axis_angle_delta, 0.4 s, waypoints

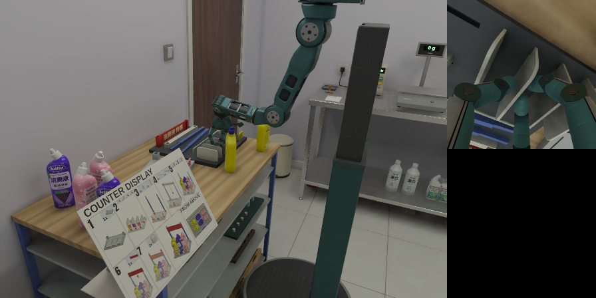R 489 -102 70, 18 -1 -98, 1 100 0, 14, tips 0 -15 153, 14 8 153, -14 8 153. Base. Camera -140 1268 718, 37 -84 -41, -91 -41 2

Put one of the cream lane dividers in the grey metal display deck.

position: 0.0 0.0 0.0; gripper: 0.0; thumb: 0.0 0.5 0.0; index: -0.5 -0.3 0.0; middle: 0.8 -0.4 0.0
base: 0.0 0.0 0.0
